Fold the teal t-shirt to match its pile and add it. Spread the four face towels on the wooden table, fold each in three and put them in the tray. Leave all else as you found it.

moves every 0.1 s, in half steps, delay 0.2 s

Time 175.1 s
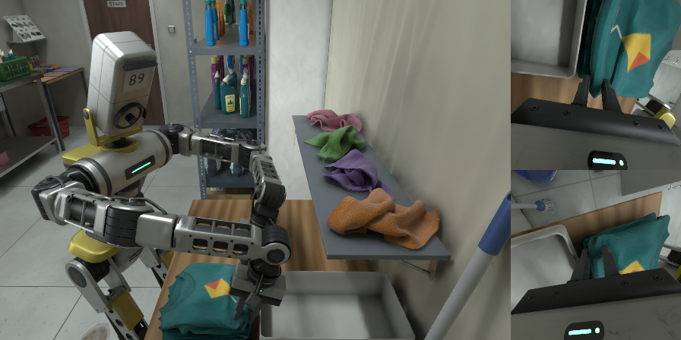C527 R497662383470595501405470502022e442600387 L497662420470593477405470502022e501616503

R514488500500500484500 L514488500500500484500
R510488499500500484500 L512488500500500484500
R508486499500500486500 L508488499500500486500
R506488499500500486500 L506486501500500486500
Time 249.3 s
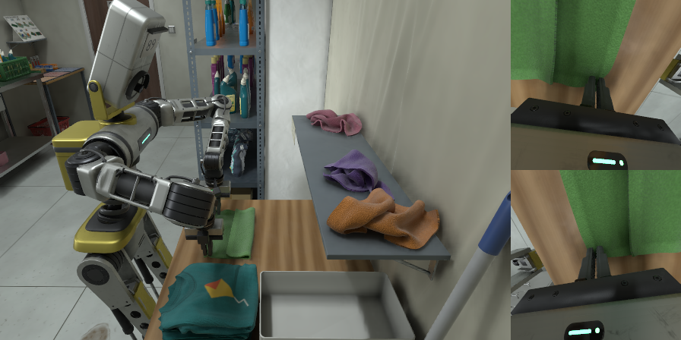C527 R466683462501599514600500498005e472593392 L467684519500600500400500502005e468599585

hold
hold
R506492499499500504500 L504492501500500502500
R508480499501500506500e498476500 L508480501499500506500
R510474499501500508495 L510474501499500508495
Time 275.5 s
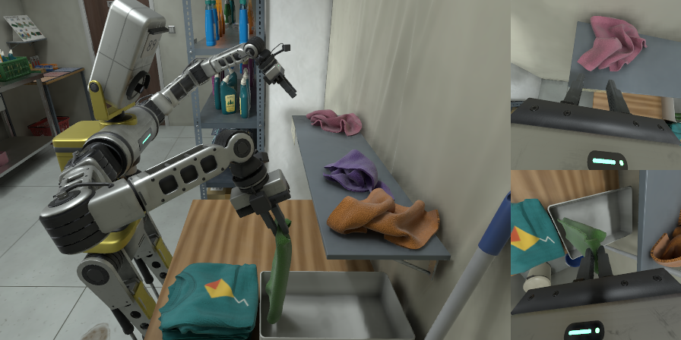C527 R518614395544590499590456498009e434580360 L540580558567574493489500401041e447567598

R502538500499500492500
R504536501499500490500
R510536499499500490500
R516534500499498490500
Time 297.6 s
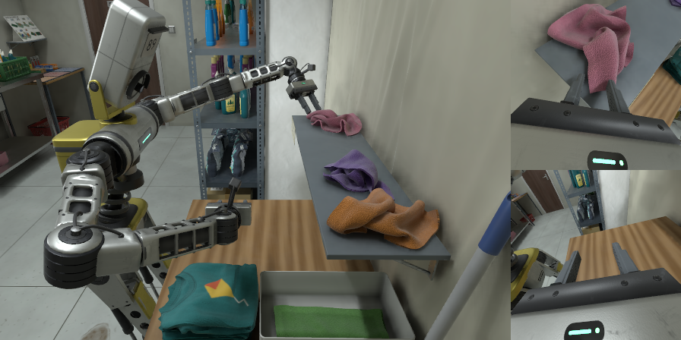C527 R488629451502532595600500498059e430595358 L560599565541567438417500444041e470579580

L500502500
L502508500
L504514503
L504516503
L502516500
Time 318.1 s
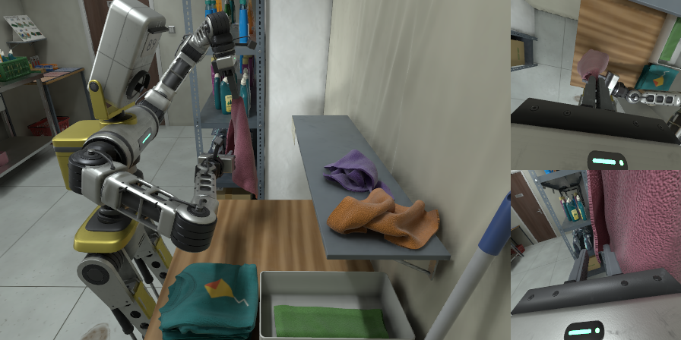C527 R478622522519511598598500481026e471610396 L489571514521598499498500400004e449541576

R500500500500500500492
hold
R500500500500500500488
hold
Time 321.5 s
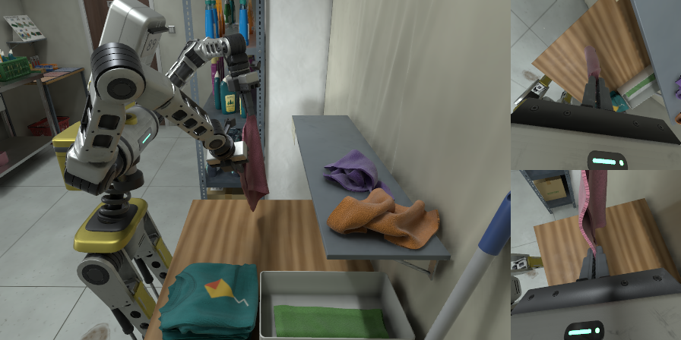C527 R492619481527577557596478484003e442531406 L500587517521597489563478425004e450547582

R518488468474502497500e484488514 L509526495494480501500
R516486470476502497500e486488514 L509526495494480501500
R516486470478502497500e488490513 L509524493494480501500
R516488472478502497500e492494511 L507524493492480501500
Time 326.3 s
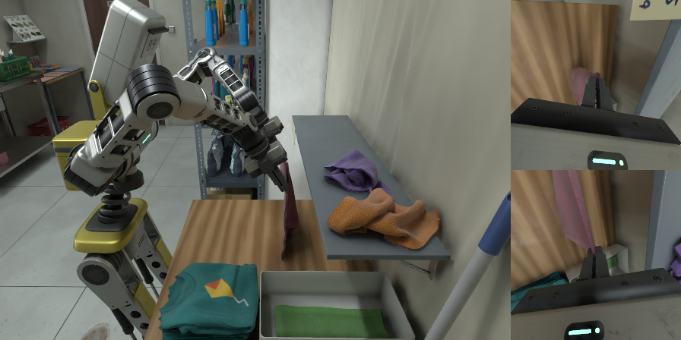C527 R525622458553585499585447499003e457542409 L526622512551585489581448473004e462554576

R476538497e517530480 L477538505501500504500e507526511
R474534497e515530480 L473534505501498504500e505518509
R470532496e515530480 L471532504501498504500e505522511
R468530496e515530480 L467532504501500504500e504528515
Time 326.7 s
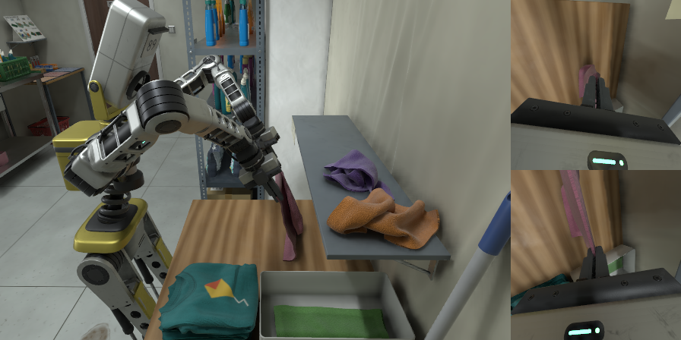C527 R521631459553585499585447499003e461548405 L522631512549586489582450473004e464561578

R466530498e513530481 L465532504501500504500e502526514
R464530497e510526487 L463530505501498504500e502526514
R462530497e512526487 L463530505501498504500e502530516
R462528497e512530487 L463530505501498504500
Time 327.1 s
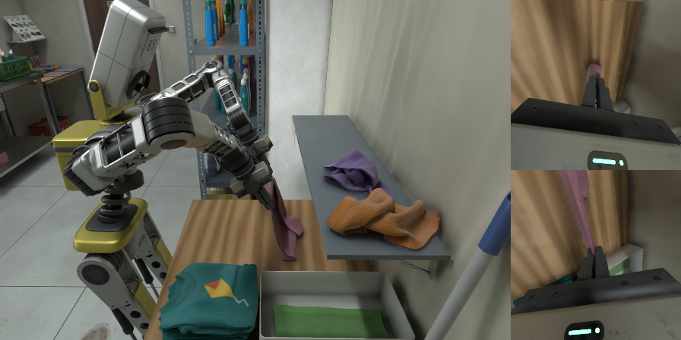C527 R515638459553585499585447499003e464555401 L516638512547588489583452472004e465566581

R464530497e511526491 L465530504501500504500
R464530497 L465530504501500504500e503528510
R464530497 L465530505501498504500e502536514
R466530498500502502500 L465530505501498504500e503534510
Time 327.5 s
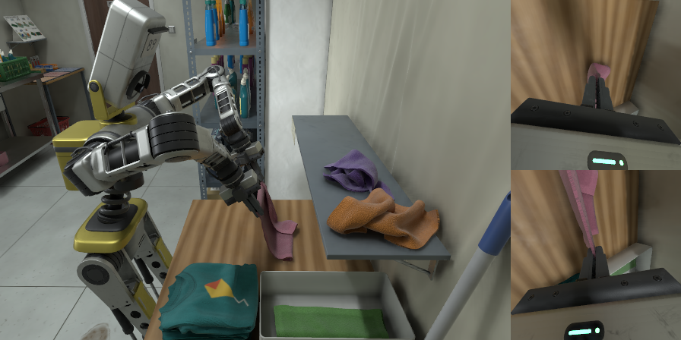C527 R506645459553585499585447499003e467560399 L507645512544589489585455472004e465570583

R466530498 L465530504501500504500e500528512
R464530497 L465530504501500504500e500536512
R464530497498500502500 L465530504501498506500e500544514
R464530497 L465530505e501540508
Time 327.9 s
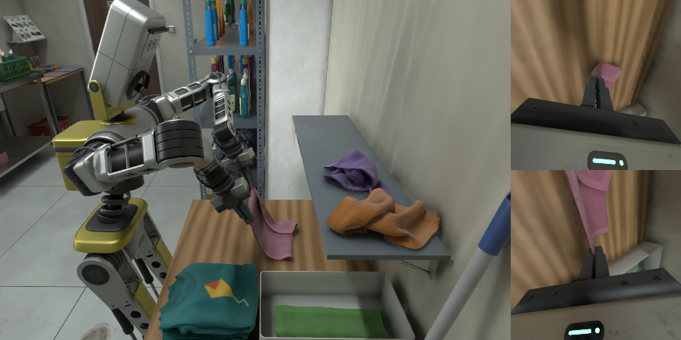C527 R500650459552585499585448498003e469564399 L501650512542590489586457472004e466578585

R468528496 L467528504501498504500e501532504
R470524496500502502500 L471524504e499530504
R474520497 L477520505501500504500e497528504
R480514497498500502500 L481516504e497524506
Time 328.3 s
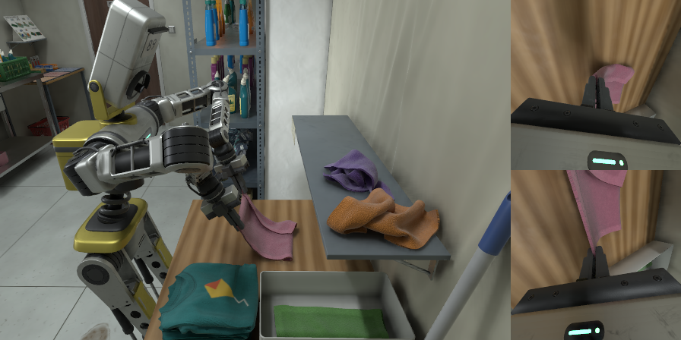C527 R493657459551586499586449499003e471568402 L493657512539591489587459472004e466586587

R490508497 Le497516504
R496504497 L496504503
hold
hold
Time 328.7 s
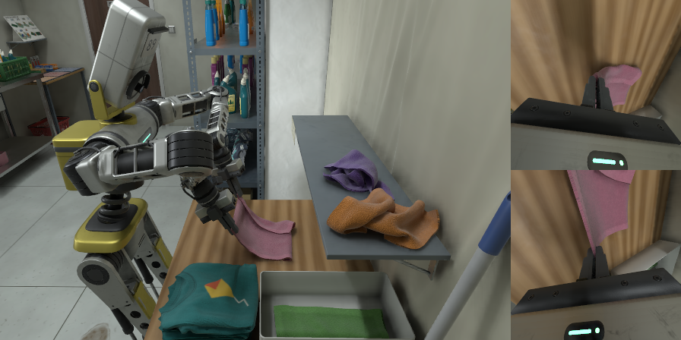C527 R488661459550586499586450499003e472570403 L489660512537592488587461471004e466591588

hold
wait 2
R492506497 L494506503502500502500
R484514496 L485514504504502503500
R476522495 L477522505503504504500
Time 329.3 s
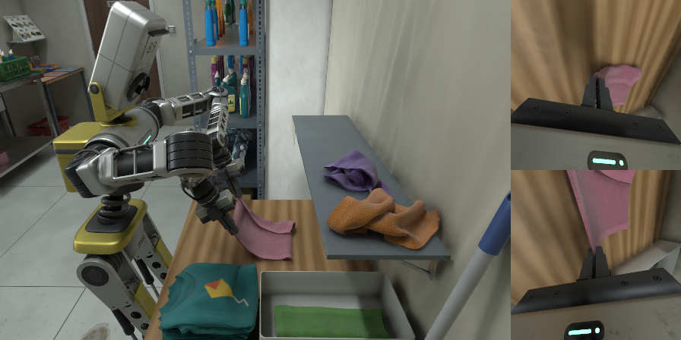C527 R488661459550586499586450499003e472570403 L489661512537592489587461471004e466591588

R470526496500500502500 L471526506503504506500
R466532496 L467530506503506506500e489552511
R464534495498502502500 L463534505503506506500e487562508
R462536495498502502500 L463536507505506507500e491544507
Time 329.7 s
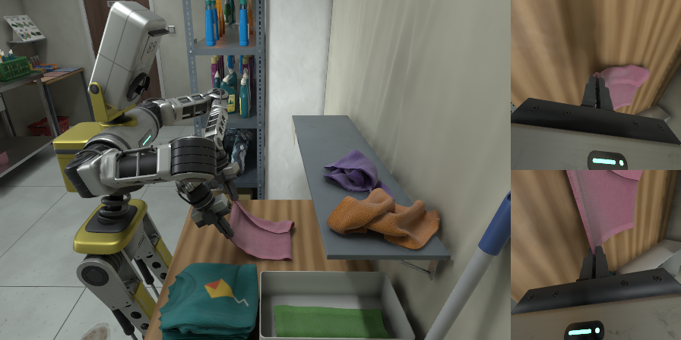C527 R484665459550587500587450498003e474574404 L485664512535593488587464468004e465594588

R460536495 L463536507505508507500e492534503
R460536495500500502500 L461536507505508507500e489536505
R460536495 L461536509505506507500e492532503
R465532493498502502500 L465532507505506507500e494526501
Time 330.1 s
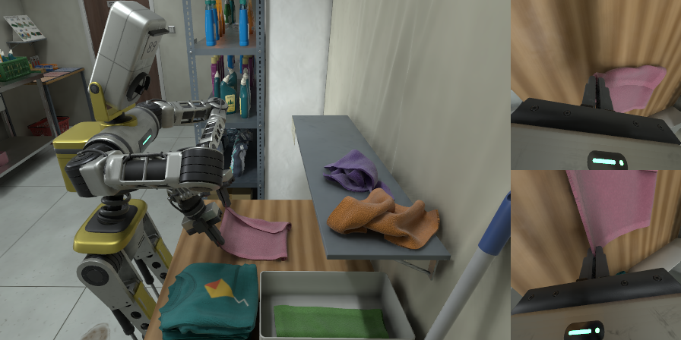C527 R476672459549587499587451498003e477582408 L477672513530595488587468462004e463604590

R469530494 L469530508505506505500e492526501
R475524493498500502500 L475524507505504505500e492526501
R481518493498500502513 L481518508503504504516e490520503
R489510494 L489512507504502503500e494512503
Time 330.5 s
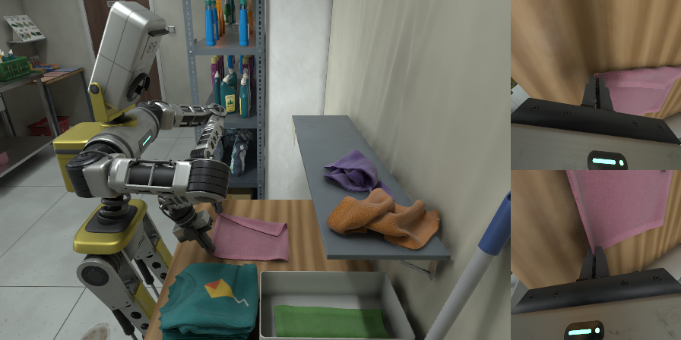C527 R469678459548588500588452498003e479591411 L470678513526596488586471458004e461611590

Le498506500
hold
L500500500500500500506
R496500497 L499500504
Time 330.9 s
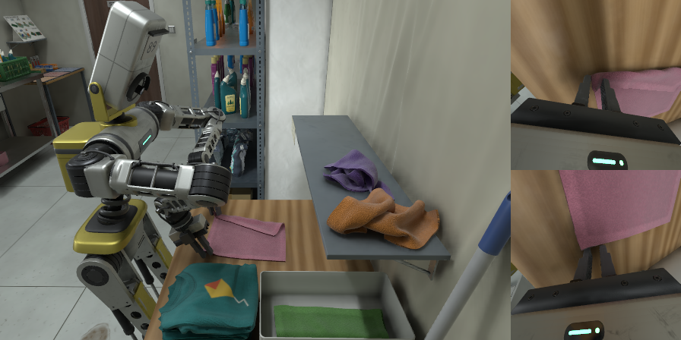C527 R466681458547588499588453498016e479594413 L467681514524596489586474456020e460614591

R495498495 L497500508
R491498491499500504500 L492498511501502504500
R487498488499500506500 L488498515501506508500
R484498486501500510500 L487496521500510512500
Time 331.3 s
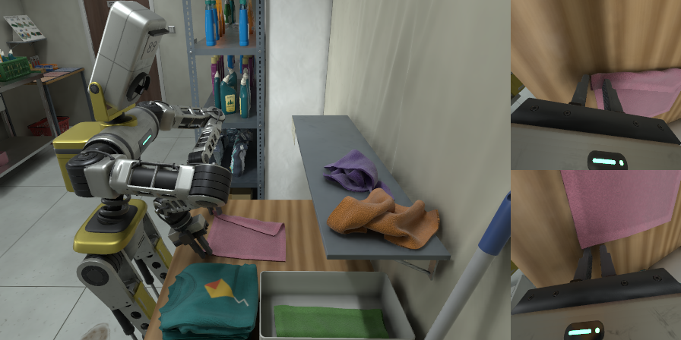C527 R465681458547588499588453498016e479594412 L466681515524596489586474456026e459614591

R484496484500500514500e489492462 L487496524502512514500
R488492486500500516500e486490454 L489492521504514515500
R493484493500500516503e487480458 L494486515504518513500
R504472497500500516500e482474455 L500476512503522510500
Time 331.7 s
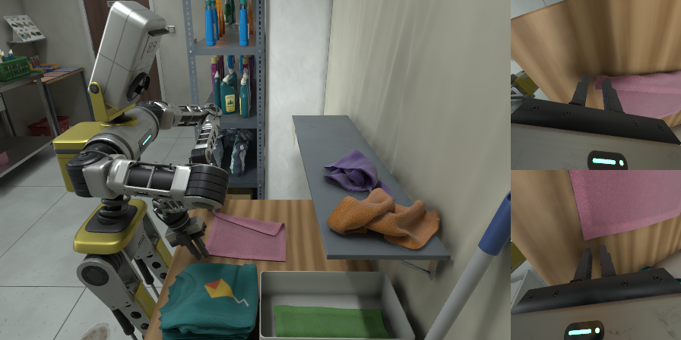C527 R462681455540591499591460498016e478592407 L464680519515598489584481450026e456610596

R512464498500500518503e476470449 L505470509503522508500
R517464496500500518500 L509468505505522507500
R521466497502500516500 L512466504505524507500
R524474499502500512500 L514470502505524505500
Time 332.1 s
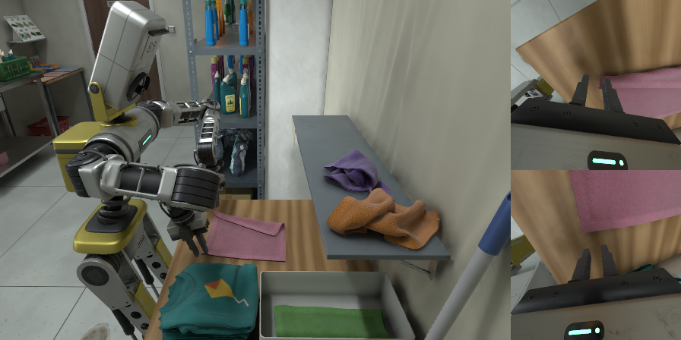C527 R463675453528596499596472498020e474587397 L463676522506599490577489437026e455605598

R528484502503500508503 L514476500506524503500
R532490502503500508500 L516482498506522497500
R534490502505500509500 L521486495505522493500
R538490503505500507500 L525486493505522491500
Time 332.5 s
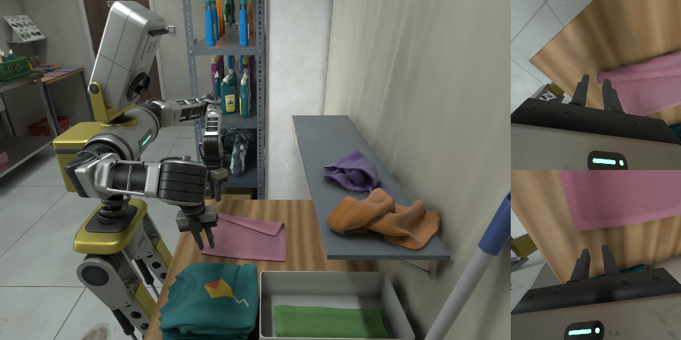C527 R467670453520598500598480498023e470580391 L466670522501600493566494425026e457601596

R540490503503500506500 L528486490507522491500
R544492506503500506500 L530488486507522491500e527482475
R546494506505500507504 L534490484507522493500
R549494508505500509500e503496506 L537490481505522493500
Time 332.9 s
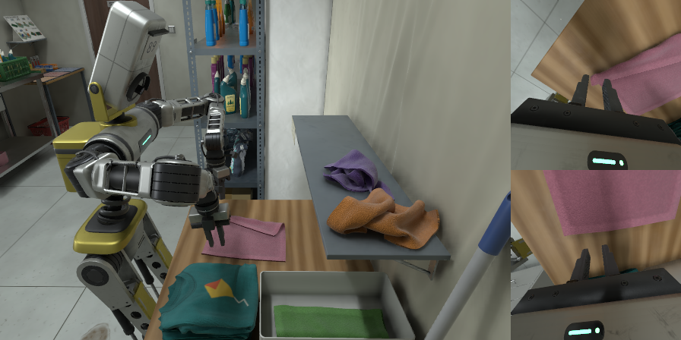C527 R475668454514599503599486498023e467578389 L471666521505600497553495415026e461599593

R553494509503500508505 L539490479505522491500
R555496509503498506500 L542492475505522491500
R557498510503498506500 L542494473507522491500
R555498509503500506500 L540494473505520491500
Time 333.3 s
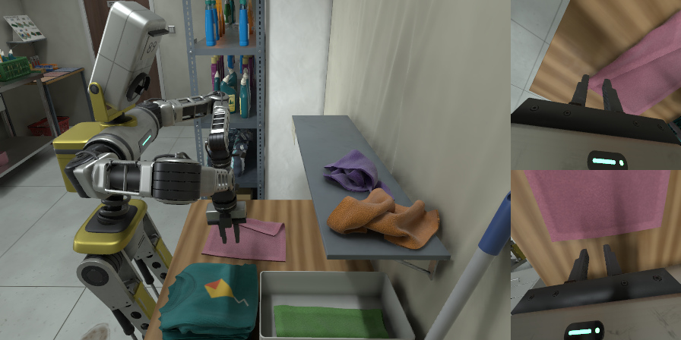C527 R487666456507600506600493497028e468578390 L479664517512599501535496407026e467595587

R551498511503500504500 L538496475505518493500
R543500508503500504503 L531498478503514494500
R533500506 L524500483503510496500
R518500502 L513500492502506498500
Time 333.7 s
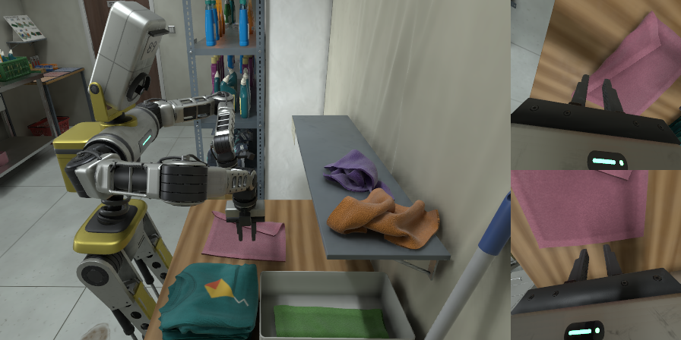C527 R498666458502600509600498498028e470581393 L488663511518598503520499402026e472594580

R506498501500500500500
L500500500
hold
L502500500
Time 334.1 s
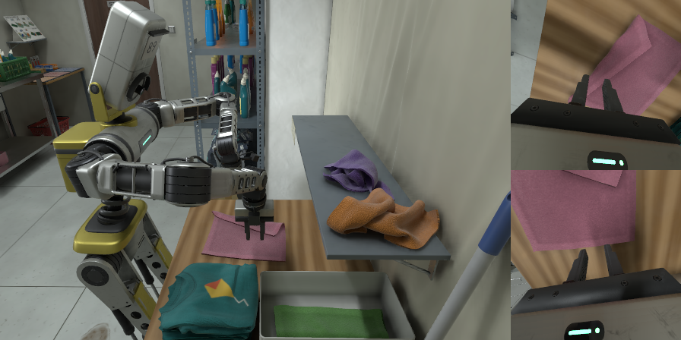C527 R503666458501600510600500498031e472582394 L491663509520598503515500401026e473594577

R502500498 L509500495500506498500
R504502497502500500500 L516500488500510498500
R507502495 L523502481500516498500
R509500493502500500500 L529504476502520498503
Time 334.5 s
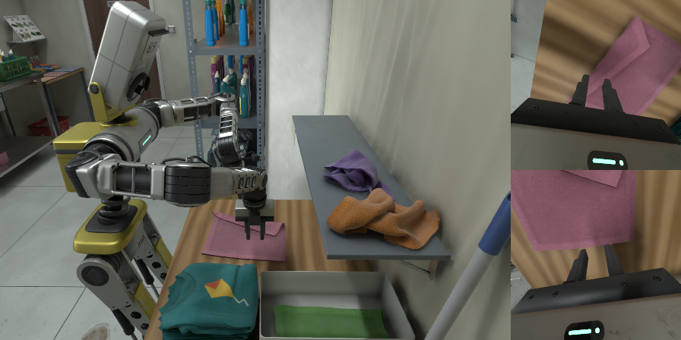C527 R503665458501599510600500498031e472582394 L492663508521598503513500401026e474594577

R511500491502500500500 L534508474502524498500
R511502489502500500500 L536512472503526496500
R511502491504500501500 L536514472503528496500
R511500491 L534516472503528496500
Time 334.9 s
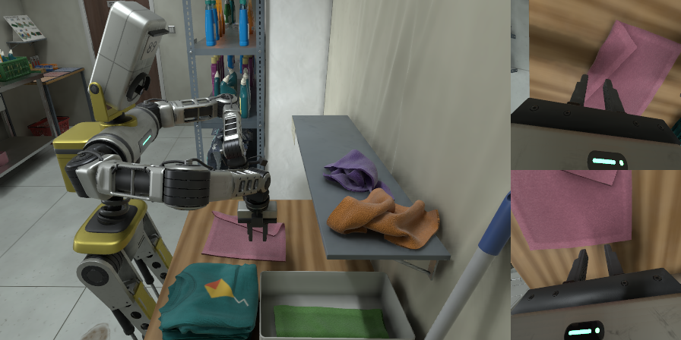C527 R505666457500599512600500498031e471583393 L499664503522598501497502400029e476595573

R513500492502500498500 L532518472503528496500
R513502492502500498500 L532520474503526496504
R511502491504500501500 L530522474500526498500
R511500491 L530524474500528498503
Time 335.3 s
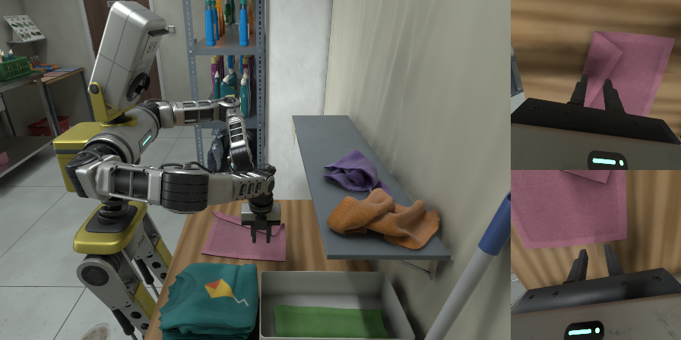C527 R508666455501599514600500498031e470584392 L506668497525597498476504403029e478596567

R513500492502500500500 L528526473503528496500e507506475
R513502492502500498500 L525526475503524496500
R511502491504500499500 L523530477500516498500
R511502491 L519536480
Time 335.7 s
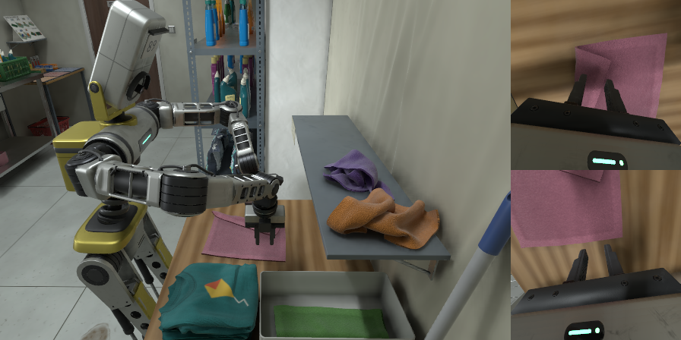C527 R510666453500599516600500498031e470585391 L512672492525597495459506409034e480599561

R513500492502500500500 L514532486
R511500491504500501500 L509526489
R511500493 L507520495
R509500493 L502514498
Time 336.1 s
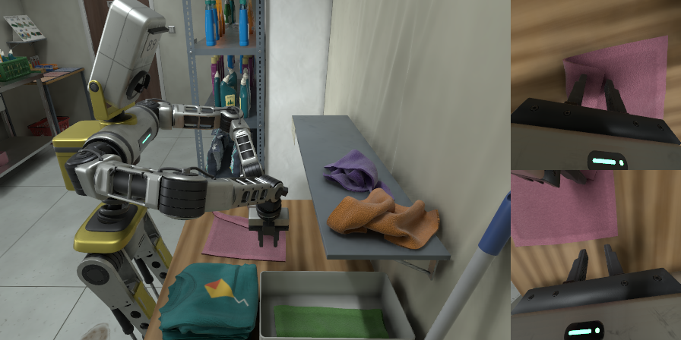C527 R513666451501598518600500498031e470586390 L516679487525596493453506412034e481603556

R507500495502500500500 L500506500
R504500497
R504502499
hold
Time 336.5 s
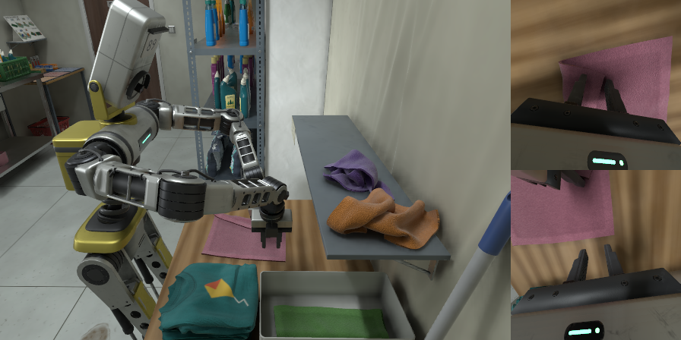C527 R515666450500598520600500498031e469587389 L517682487526596493453506412034e481605555

R500500500
hold
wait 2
L502502500500500500494
L502502502500500500490
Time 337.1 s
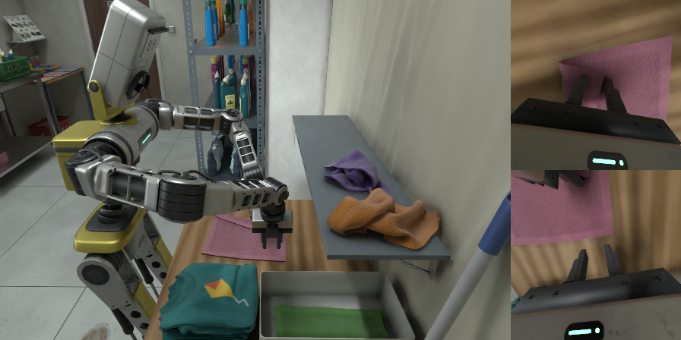C527 R515666449500598520600500498031e469587389 L517682487526596493453506412034e481605555

L501502504
L501502504500500500494
L503502504
L503502504500500500495
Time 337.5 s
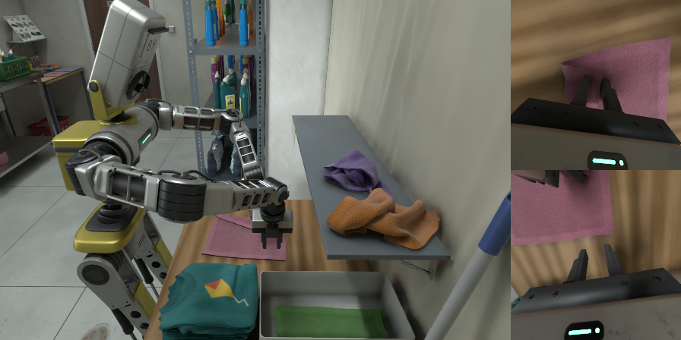C527 R515666449500598520600500498031e469587389 L517682487526596493453506412024e481605555

L503500506
L503500506502500500493
L503502506502500500493
L503502504500500500500
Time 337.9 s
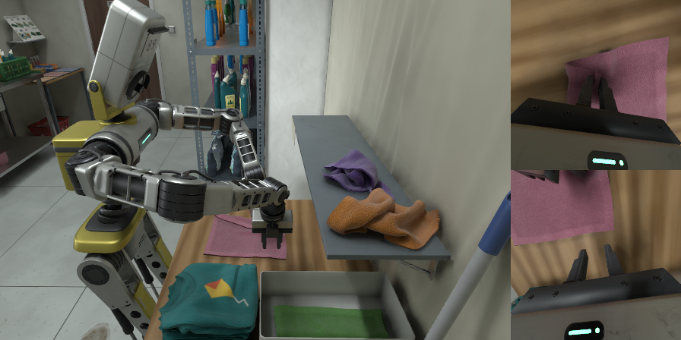C527 R515666449500598520600500498031e469587389 L518682488526596493453506412007e481605556

hold
L502502502
hold
hold
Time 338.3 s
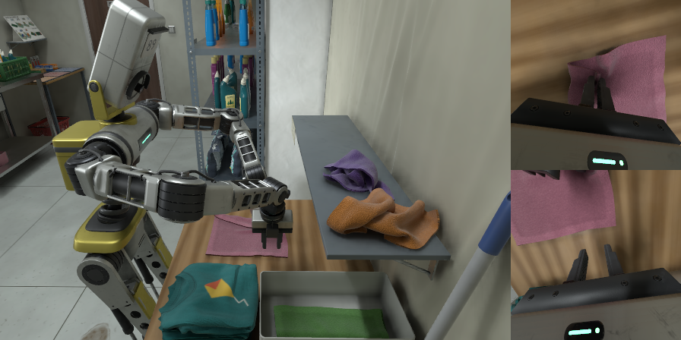C527 R515666449500598520600500498031e469587389 L518682489526596494453507412007e481604556

L500492502498500500500
L501484504496498499500
L503478506492498501500
L503478508492498501500
L505480511492500501500
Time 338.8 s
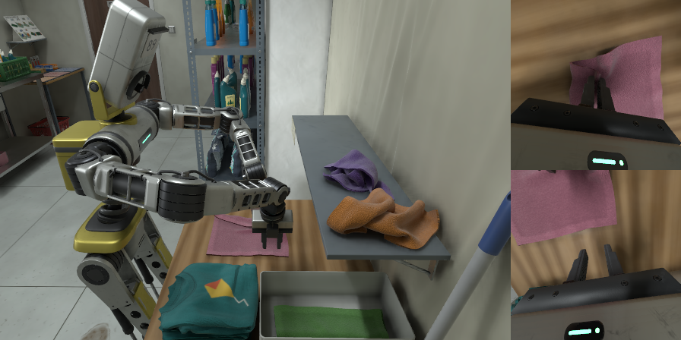C527 R515666449500598520600500498031e469587389 L518681489526596492453506412007e481604557

L504482513490500501500
L506482517490498501500
L506484519490498501500
L507486521490498501500
